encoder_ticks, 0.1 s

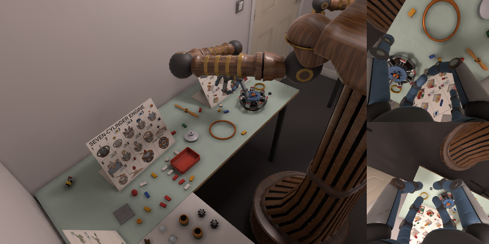R joints 76 79 -89 143 84 -100 -18, 435 -301 1116, 0 0 -100, 10 100 0, 43, tips 0 -32 179, 32 0 179, 0 31 179, -32 0 179. L joints 47 87 -110 122 76 -76 -1, 545 163 982, 0 1 -100, -19 98 1, 10, tips 0 14 163, 116 0 177, 0 -15 163, -116 0 177. Torso joints 443. Base. Camera -409 981 1965, 64 -32 -70, -52 -85 -9
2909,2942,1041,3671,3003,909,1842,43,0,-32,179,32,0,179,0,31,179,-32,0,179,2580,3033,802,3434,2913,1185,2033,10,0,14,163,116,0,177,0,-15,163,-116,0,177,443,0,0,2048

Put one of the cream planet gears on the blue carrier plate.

2910,2941,1040,3671,3001,910,1841,43,0,-32,179,32,0,179,0,32,179,-32,0,179,2498,3031,821,3433,2922,1172,2031,0,0,9,159,115,0,177,0,-7,157,-116,0,177,444,0,0,2048
